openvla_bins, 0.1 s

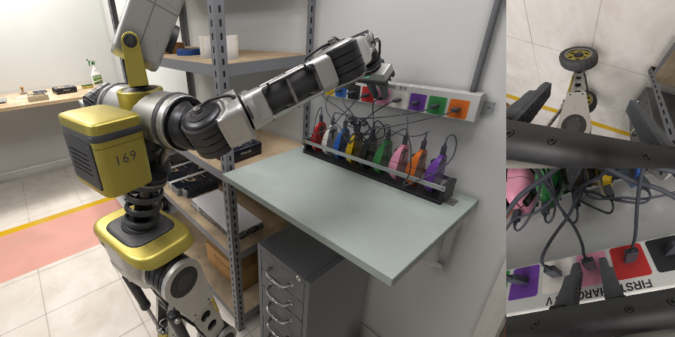R 414 -241 978, 53 51 68, -61 -32 72, 26. L -430 376 1299, 12 99 6, 80 -13 58, 110. Base. Camera 1408, -3 -90 -43

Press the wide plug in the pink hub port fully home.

128 128 128 128 128 128 0 128 128 128 128 128 128 255 128 128 128
